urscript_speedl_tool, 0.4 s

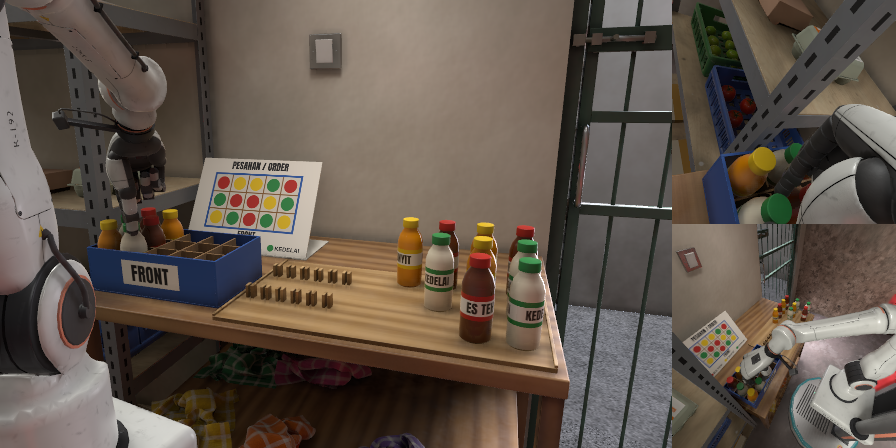R -407 237 942, 1 100 -1, -45 1 89, 17, tips 21 39 176, 22 89 178, 10 64 89, -14 60 80, -31 60 72. Camera 379, 0 25 97, 100 0 0

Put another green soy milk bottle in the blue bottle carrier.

speedl(in_tool([-0.090, -0.043, -0.056, 0.00, 0.00, 0.00]), a=5)
rq_move(192)
set_thumb([-0.001, -0.025, 0.000])
set_index([-0.003, 0.034, 0.001])
set_middle([-0.002, -0.003, 0.019])
set_ring([0.000, -0.002, 0.013])
set_little([-0.002, -0.006, 0.013])
